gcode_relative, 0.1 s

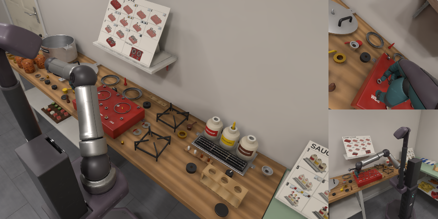R 344 549 141, 0 -1 -100, 100 3 0, 13, tips 15 27 124, 15 67 125, 6 44 74, -10 40 66, -21 39 60. Base. Camera -200 -519 942, 60 46 -65, 64 -77 5

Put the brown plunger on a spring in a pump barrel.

G91 G1 X-7.2 Y18.9 Z-10.1 A0.2 B-0.3 C-0.3 S12.9
